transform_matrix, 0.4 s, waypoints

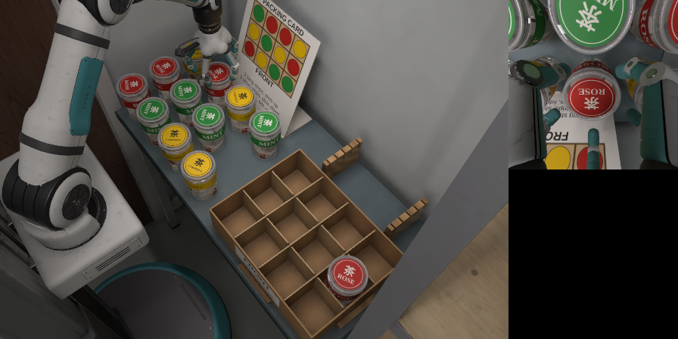R 586 282 161, 0 0 -100, 80 60 0, 99, tips 0 -58 146, 55 -18 147, 34 46 147, -33 47 147, -55 -18 147. Base. Camera 121 -552 1155, 30 43 -85, 80 -60 -2
matrix: -0.595 0.803 0.005 0.586 0.803 0.595 -0.001 0.282 -0.004 0.003 -1.000 0.161; gripper: 0.099; thumb: 0.000 -0.058 0.146; index: 0.055 -0.018 0.147; middle: 0.034 0.046 0.147; ring: -0.033 0.047 0.147; little: -0.055 -0.018 0.147
base: 0.000 0.000 0.000

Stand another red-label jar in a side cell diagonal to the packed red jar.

matrix: -0.596 0.803 0.005 0.585 0.803 0.596 -0.001 0.280 -0.004 0.003 -1.000 0.161; gripper: 0.100; middle: 0.034 0.047 0.147; ring: -0.034 0.047 0.147
